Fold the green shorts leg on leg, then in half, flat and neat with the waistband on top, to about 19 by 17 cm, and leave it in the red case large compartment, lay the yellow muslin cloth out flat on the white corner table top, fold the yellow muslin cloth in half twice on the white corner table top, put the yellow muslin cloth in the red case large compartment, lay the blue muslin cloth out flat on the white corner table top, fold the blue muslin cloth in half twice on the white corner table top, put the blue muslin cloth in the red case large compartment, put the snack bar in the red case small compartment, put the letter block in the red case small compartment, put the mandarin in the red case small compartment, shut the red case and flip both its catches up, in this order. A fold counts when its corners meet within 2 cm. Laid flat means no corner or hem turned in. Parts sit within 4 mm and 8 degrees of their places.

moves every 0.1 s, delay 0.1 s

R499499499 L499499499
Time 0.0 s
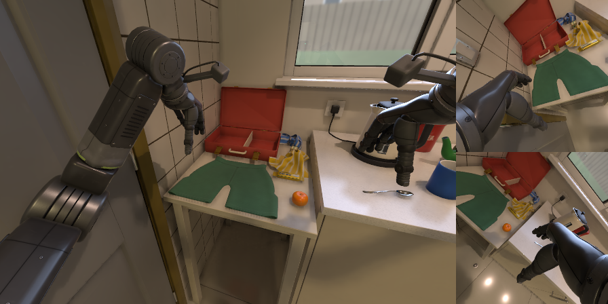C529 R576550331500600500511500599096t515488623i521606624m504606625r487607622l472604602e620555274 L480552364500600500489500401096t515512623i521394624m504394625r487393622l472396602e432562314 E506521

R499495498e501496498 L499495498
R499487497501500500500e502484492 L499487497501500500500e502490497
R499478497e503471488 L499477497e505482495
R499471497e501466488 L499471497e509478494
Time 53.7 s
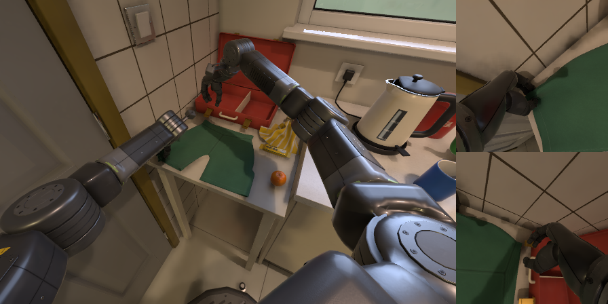C546 R492595415500600500426500567032t515524624i524570625m506570626r490540566l479539560e560566343 L447628374500600504585502447001t516459622i523442625m506443624r490457556l478458551e439571285 E470544

L500492496505501498500i499505498
L500493496506500498500
L500493496507500498500
L500493496507500498500i499504499
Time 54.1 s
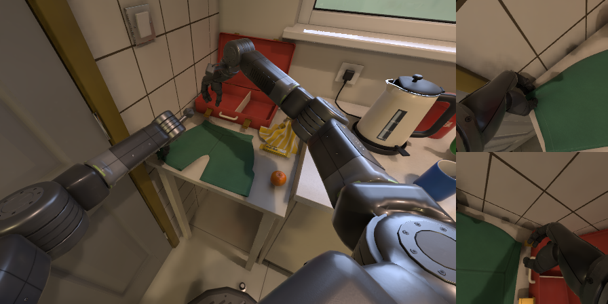C546 R492596415500600500426500567032t515524624i524570625m506570626r490540566l479539560e560566343 L447626374502599510585503447001t516459622i523443624m506443624r490457556l478458551e432571283 E470544

L501494495507501497500
L501494496507501497500
L500495496507500498500
L500495496506500498500
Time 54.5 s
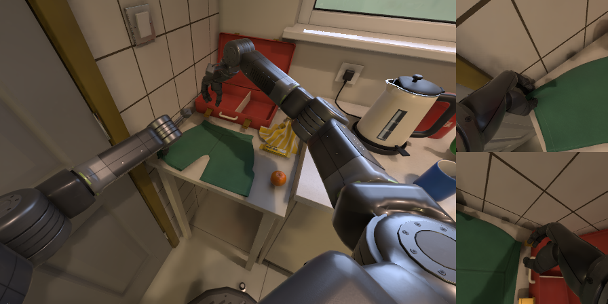C546 R492596415500600500426500567032t515524624i524570625m506570626r490540566l479539560e560566343 L448624373506598520584506447001t516459622i523442625m505443624r490457556l478458551e426573280 E470544

L501496495506500498500
L501496495506501498500
L501497496505501498500
L500498497503500499500
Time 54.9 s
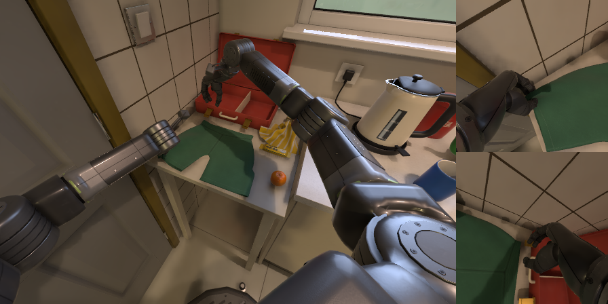C546 R492596415500600500426500567032t515524624i524570625m506570626r490540566l479539560e560566343 L448622372508596528584508447001t516459622i523442625m505443624r490457556l478458551e421574278 E470544

hold
L499499499501500500500
hold
hold
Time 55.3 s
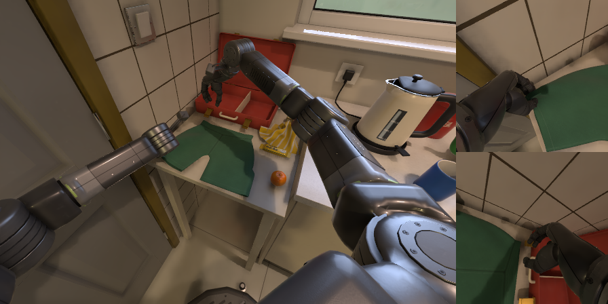C546 R492596415500600500426500567032t515524624i524570625m506570626r490540566l479539560e560566343 L449622372509595530584509447001t516459622i523442625m505443624r490457556l478458551e421575278 E470544

L500498498
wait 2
Rt500499500
R497502499t500496500i500504500m500504500
R493506500
R489510501t500497500
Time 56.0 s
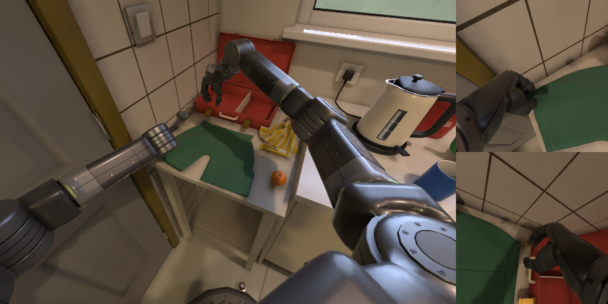C546 R491596415500600500426500567036t515521624i524573625m506573626r490540566l479539560e559566343 L449622372509595530584509447001t516459622i523442625m505443624r490457556l478458551e421575278 E470544

R487513501
R486516502
R486518502
R486519502
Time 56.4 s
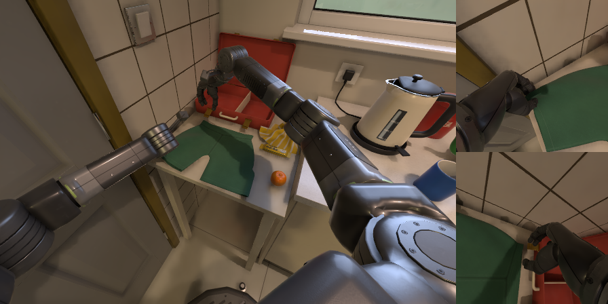C546 R486602417500600500426500567040t515520624i524574625m506574626r490540566l479539560e554569343 L449622372509595530584509447001t516459622i523442625m505443624r490457556l478458551e421575278 E470544

R487520501
R488520501
R489520501
R490520501
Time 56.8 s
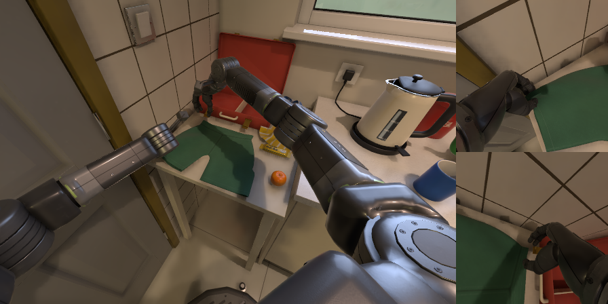C546 R481611418500600500426500567040t515520624i524574625m506574626r490540566l479539560e548571343 L449622372509595530584509447001t516459622i523442625m505443624r490457556l478458551e421575278 E470544

R490521501
R491520501
R493518501
R495515500
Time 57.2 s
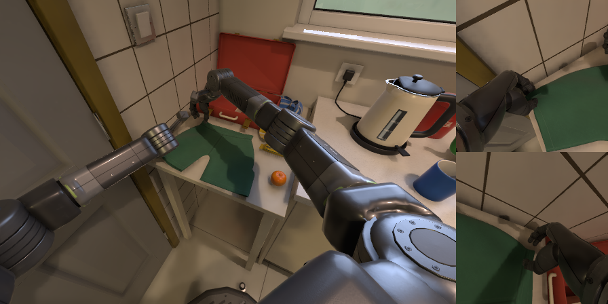C546 R477620419500600500426500567040t515520624i524574625m506574626r490540566l479539560e542574342 L449622372509595530584509447001t516459622i523442625m505443624r490457556l478458551e421575278 E470544

R497511499
R498505498
hold
hold
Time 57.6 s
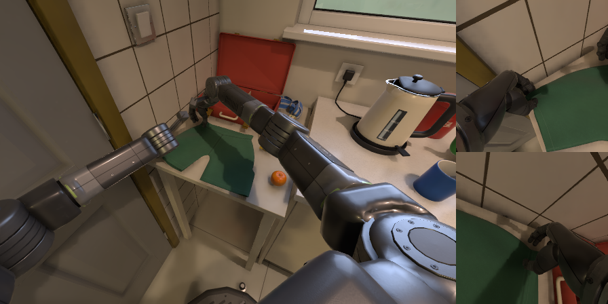C546 R476624419500600500426500567040t515520624i524574625m506574626r490540566l479539560e540575341 L449622372509595530584509447001t516459622i523442625m505443624r490457556l478458551e421575278 E470544

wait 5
R501498499
R503499500
R503500501
R503502502
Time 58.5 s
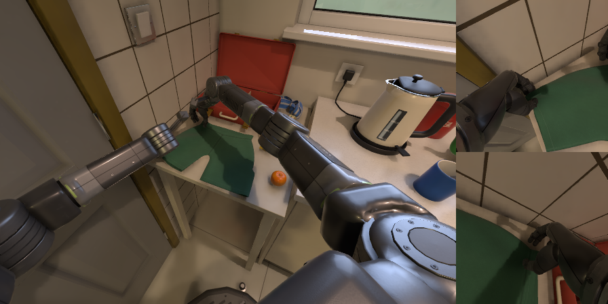C546 R477625420500600500426500567040t515520624i524574625m506574626r490540566l479539560e540575341 L449622372509595530584509447001t516459622i523442625m505443624r490457556l478458551e421575278 E470544

R502502501
R503502501
R502502500
R501502499
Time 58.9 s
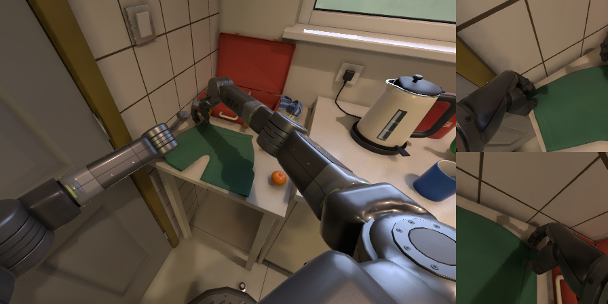C546 R479626421500600500426500567040t515520624i524574625m506574626r490540566l479539560e539574341 L449622372509595530584509447001t516459622i523442625m505443624r490457556l478458551e421575278 E470544

R500502498
R500502498
R500502498
R500503498
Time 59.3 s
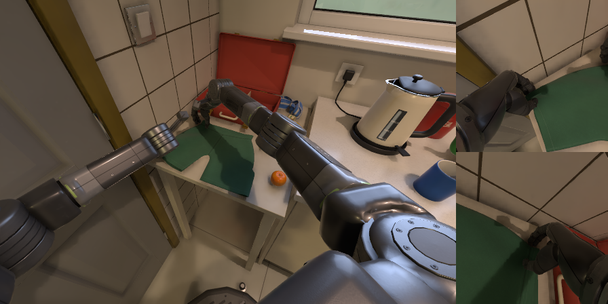C546 R478628421500600500426500567040t515520624i524574625m506574626r490540566l479539560e539575341 L449622372509595530584509447001t516459622i523442625m505443624r490457556l478458551e421575278 E470544

R500503498
R500503498
R500503498
R500504498
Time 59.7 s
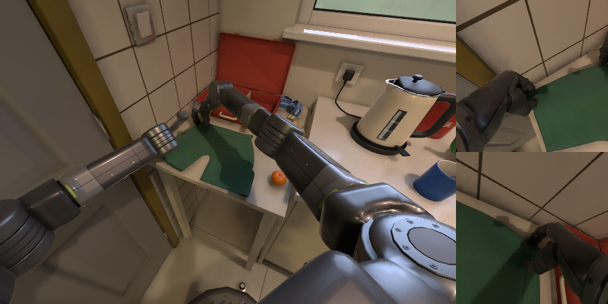C546 R478630421500600500426500567040t515520624i524574625m506574626r490540566l479539560e538576340 L449622372509595530584509447001t516459622i523442625m505443624r490457556l478458551e421575278 E470544

R500503498
R500498498
hold
hold
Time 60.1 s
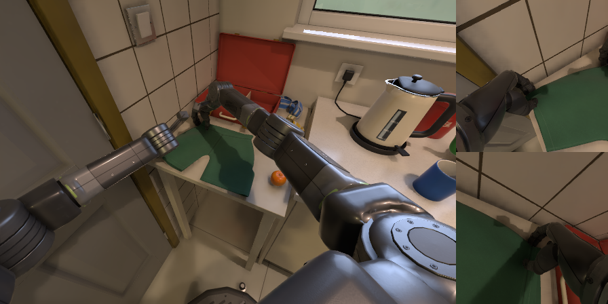C546 R478630422500600500426500567040t515520624i524574625m506574626r490540566l479539560e537575341 L449622372509595530584509447001t516459622i523442625m505443624r490457556l478458551e421575278 E470544

hold
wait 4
R500500498
R500501498
hold
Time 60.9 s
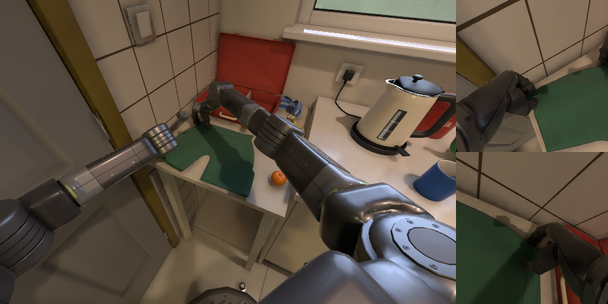C546 R478630421500600500426500567040t515519624i524574625m506574626r490540566l479539560e538575340 L449622372509595530584509447001t516459622i523442625m505443624r490457556l478458551e421575278 E470544

R501501498t500501500i500499500m500499500
Rt501507499i500497499m500496499r500500499l500500499
R502502497t501512498i499494499m500494498r500500497l500500497
R502502496t501515497i499493499m500493498l501500497
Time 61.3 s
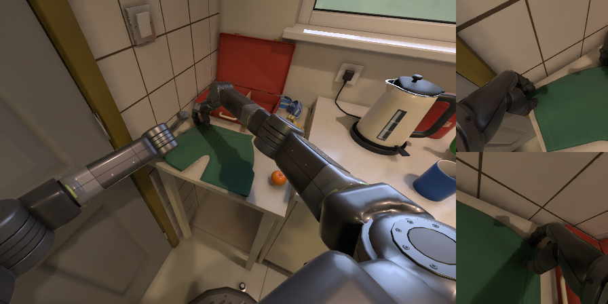C546 R479630421500600500426500567032t515524624i523571625m506571625r490540565l479539558e538576341 L449622372509595530584509447001t516459622i523442625m505443624r490457556l478458551e421575278 E470544

R502501496r500500497
R502501497t501509498i500496499m500496499r500500497l501501497
R501501497t500506499i500496499m500496499r500500497
R501501496t500505500m500497500r500500497l500500498
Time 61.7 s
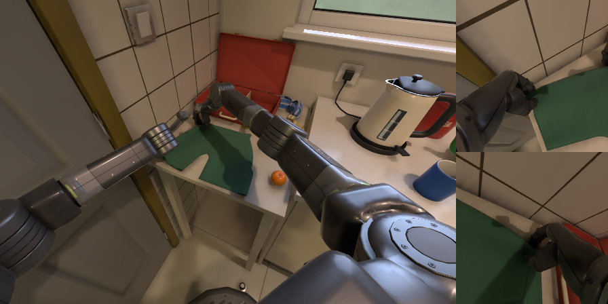C546 R479630421500600500426500567015t516535621i523565624m506565623r490540561l479540555e540577340 L449622372509595530584509447001t516459622i523442625m505443624r490457556l478458551e421575278 E470544

R502501496i500497500m500497500r500500497l500500498
Rt501505499i500497500m500497500l500500498
R502502497t501504499i500497500m500497500r500501498l500501498
Rt501504499i500497500m500497500
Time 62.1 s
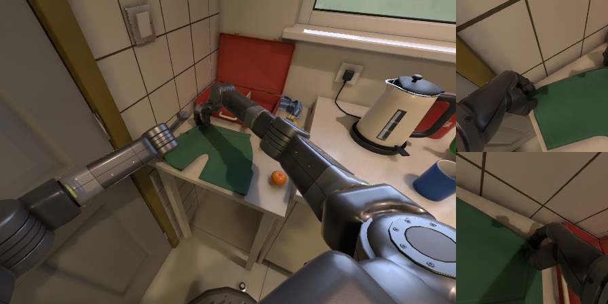C546 R480630420500600500426500567008t516538621i523561624m506562623r491540558l479540552e542578341 L449622372509595530584509447001t516459622i523442625m505443624r490457556l478458551e421575278 E470544

Rt501504500m500497500r499501499l500501499
Rt500504500i500497500m500497500r499501499l500501499
R500502498t500504499m500497499
Rt500505498i500497499m500496499r500501499
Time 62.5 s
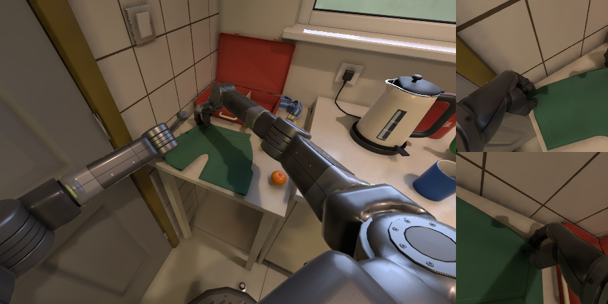C546 R480630420500600500426500567003t516540621i523558623m506558623r490543556l478542551e542578341 L449622372509595530584509447001t516459622i523442625m505443624r490457556l478458551e421575278 E470544

Rr500502499
Rt500505499
Ri500498500
hold
Rt500506498i499497499m500497499
hold
R500501499500499500500 L501498498
R500499499 L503497498
R500496498501499500500 L505495497501500501500
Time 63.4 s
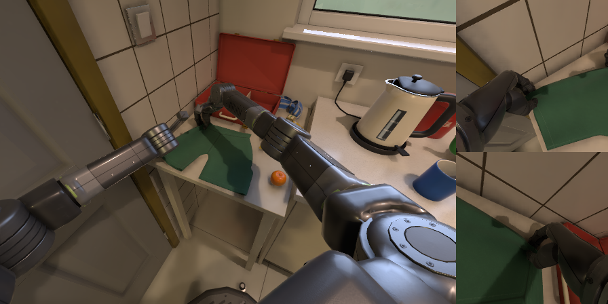C546 R480630420500600500425500567002t516541622i523558624m507558624r490543556l478542551e542578341 L449622372509595530584509447001t516459622i523442625m505443624r490457556l478458551e421575278 E470544

R501493498501498500500 L507493496
R502490498501498501500i500497500m499496499 L509491495501499501500
R503488498501498501500 L509490495501499502500
R503488497501498501500 L509489495
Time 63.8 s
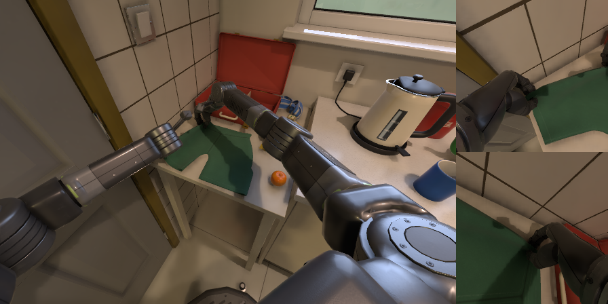C546 R481628420499600501424499565002t516541622i523558624m506558624r490543556l478542551e545578341 L452620371507595532585511448001t516459622i523442625m505443624r490457556l478458551e422574278 E470544

R503488497501498501500t501507498i500496499 L508490495501500501500
R503487497501498502500 L506489496
R505487496501498502500m500496499 L505489496501499501500
R505488496502497502500 L506488496
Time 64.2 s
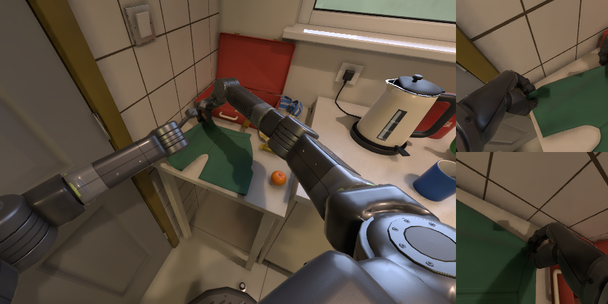C546 R482623419497600502422496563002t516541622i523557624m506558624r490543556l478542551e549577341 L455616370506594533585513448001t516459622i523442625m505443624r490457556l478458551e423572279 E470544

R506489496502497501500t500508498i499496499 L507488495501500501500
R506489496501497501500 L507488496
R506489495501498501500i499495499m500495498 L507489495501500501500
R506490495501498502500t500509497i499494498 L507490495
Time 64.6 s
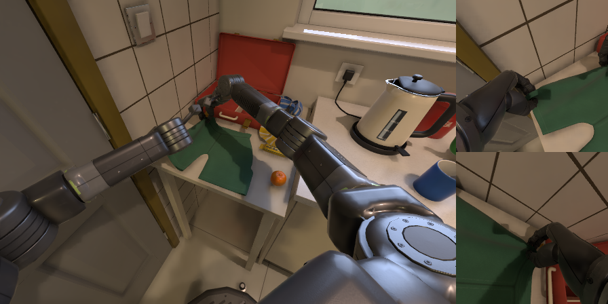C546 R485620418495600504420494559002t516541623i523558625m506557625r490543556l478542551e554578341 L458611368504594534585514449001t516459622i523442625m505443624r490457556l478458551e423571280 E470544

R506490495501498502500m500494498 L508490495
R507491496501498501500 L509490495500499501500
R507491495501498501500 L509491494e506493504
R508492495500498501500i499494498 L509492494501500501500
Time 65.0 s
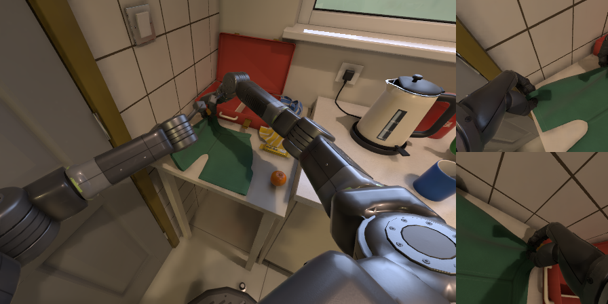C546 R487616417493600506418491557002t516540623i523557625m506557625r490543556l478542551e558578341 L461608367503594534585516450001t516459622i523442625m505443624r490457556l478458551e425569281 E470544

R508492495500498502500 L509492494501500501500
R508493495501498501500 L510492494
R508493495501498501500 L510492494501500501500
R508494494501498501500 L510493494
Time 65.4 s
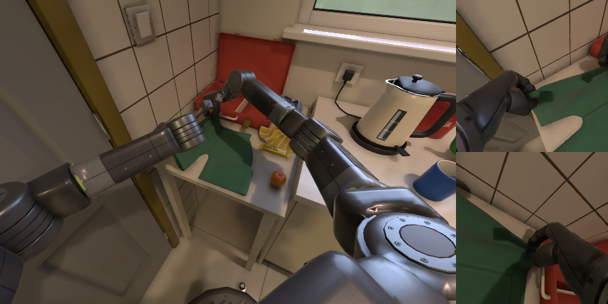C546 R491614416491599506417489554002t516540623i523557625m506557625r490543556l478542551e563578340 L466605365502594535585517450001t516459622i523442625m505443624r490457556l478458551e427568282 E470544

R508494495501498502500 L510494494500500501500e506491504
R508494495501498502500 L510494494500499501500e507488505
R509494495501498501500 L510494494e507488504
R509495494501497501500 L511495493501500501500e507493503
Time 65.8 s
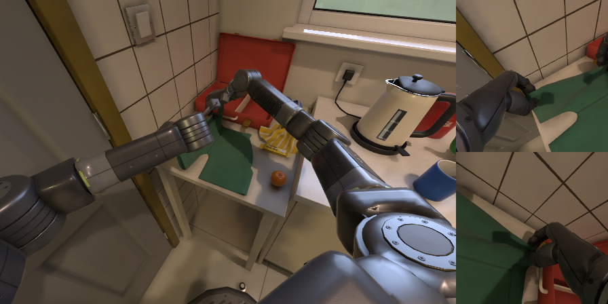C546 R494612414489599507416486552002t516540623i523557625m506557625r490543556l478542551e568579339 L469603363500594535585519450001t516459622i523442625m505443624r490457556l478458551e429564283 E470544

R509496494 L511495493501500501500
R508497494500498501500 L511497493
R508497495501498501500 L511497494
R508498495501498501500 L511498494501500501500
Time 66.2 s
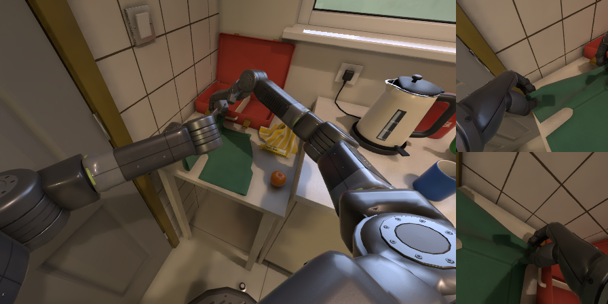C546 R497611413487599508414485549002t516540623i523557625m506557625r490543556l478542551e572580338 L473602361499593536585520451001t516459622i523442625m505443624r490457556l478458551e431564284 E470544

R508498495501498502500 L511499494
R508497495 L511499493
R509498495500498501500 L511498493500500501500
R508498495500498501500 L511498494501499501500
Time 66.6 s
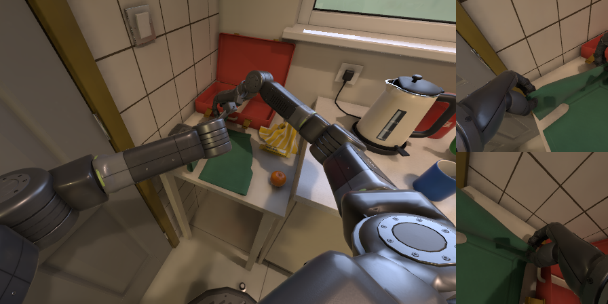C546 R501611411485598509414483547002t516540623i523557625m506557625r490543556l478542551e576580336 L478602359498593537584521451001t516459622i523442625m505443624r490457556l478458551e435564285 E470544

R507498496501498501500 L510498494501499501500
R506498496 L509499495
R504499496 L506499496
R502499497 L503499497
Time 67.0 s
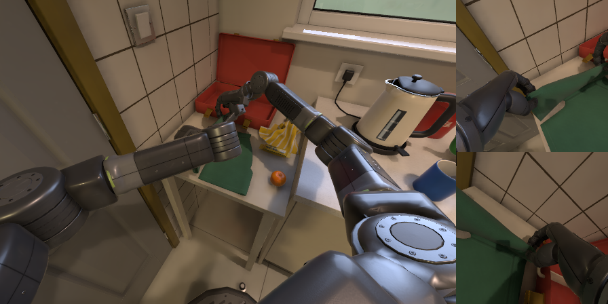C546 R503611410484598509413481545002t516540623i523557625m506557625r490543556l478542551e578581335 L482602357496593538585523452001t516459622i523442625m505443624r490457556l478458551e437564286 E470544

hold
R500498499
hold
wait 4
R497498499 L497499499 B499499500
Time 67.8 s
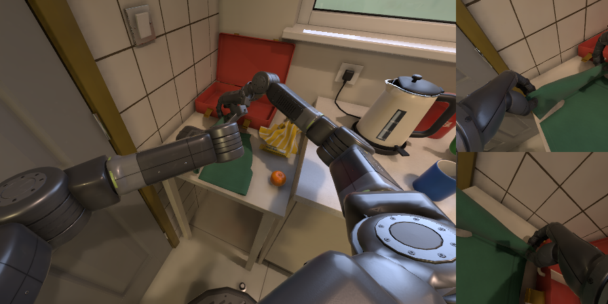C546 R504611410484598509413481545002t516540623i523557625m506557625r490543556l478542551e578581335 L483602357497593537585523452001t516459622i523442625m505443624r490457556l478458551e438564286 E470544

R495498499500499501500 L495499499 B498497499
R492498499 L493498499 B496496499
R491499500 L491498500 B495494498
R487498500 L488498500 B493493498
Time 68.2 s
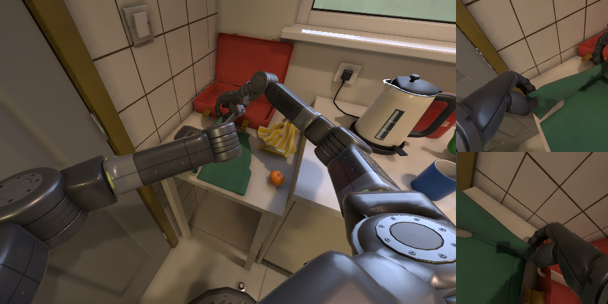C546 R500612407483598508413481545002t516540623i523557625m506557625r490543556l478542551e575582333 L479603355497593538584523451001t516459622i523442625m505443624r490457556l478458551e435566282 E470544

R485498501 L485499500500499500500 B492492498
R483499501 L484499500e490497498 B492491498
R481498501501499500500 L482499501e489496498 B491489497
R480499502 L481499502 B490489497
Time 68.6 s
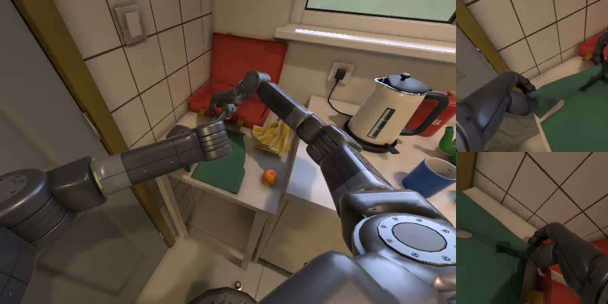C546 R491612406483598509412481544002t516540623i523557625m506557625r490543556l478542551e568582333 L471603354496593537585523452001t516459622i523442625m505443624r490457556l478458551e428565280 E470544

R480499502t500510497 L481499501500499501500 B490489497
R478498501500499500500 L480498500 B489488497
R478498501m500494497 L479498501501499500500 B489488496
R479498501m500493497 L481498501 B489488496
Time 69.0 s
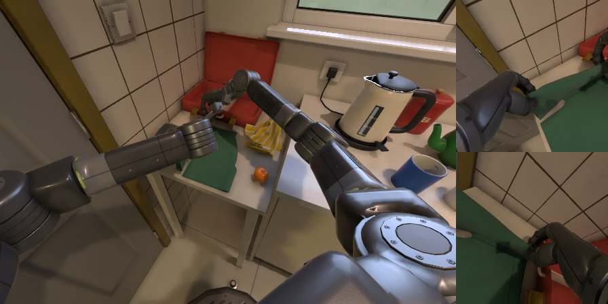C546 R487613406483598508412481543001t516541623i523557625m506557625r490543556l478542551e563583332 L466604353496593538585523453001t516459622i523442625m505443624r490457556l478458551e425566276 E470544

R479498502t500510496i499493498 L480499501500499500500 B490488497
R479499501501499500500m499493497 L481499501 B490489497
R481498502t500511496 L482499501 B491490497
R483498501 L484499500 B491491497
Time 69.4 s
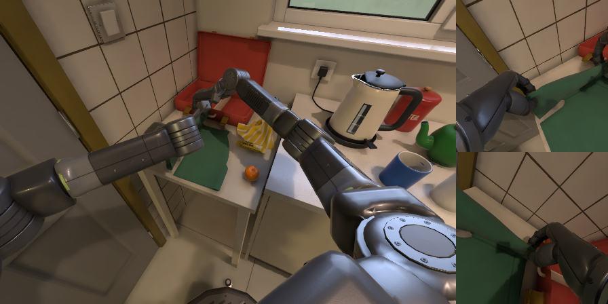C546 R475612409483598508411481542001t516540623i523556625m506557625r490543556l478542551e552580336 L455603356495593537586523454001t516459622i523442625m505443624r490457556l478458551e418565276 E470544

R485497500 L485499500 B492491498
R487499500 L487499500500499500500e494497497 B493492498
R490499500500499500500 L490498500e495496498 B495494499
R492499500 L493499500 B496496499
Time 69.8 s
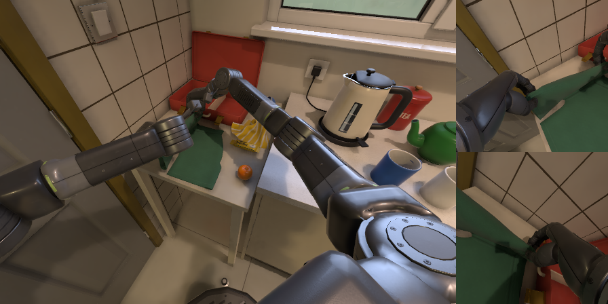C546 R467610411483598508411481542001t516540623i523556625m506557625r490543556l478542551e544577338 L448601358495593537586523455001t516459622i523442625m505443624r490457556l478458551e412562276 E470544

R493498499 L494499499 B498497499
hold
hold
hold
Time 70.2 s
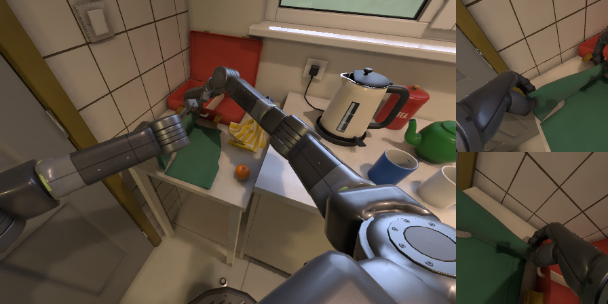C546 R468610410483598508411481542001t516540623i523556625m506557625r490543556l478542551e544577336 L448601357495593537586523454001t516459622i523442625m505443624r490457556l478458551e413562274 E470544

hold
hold
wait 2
R501498497 L502499498
R503498496 L505500496
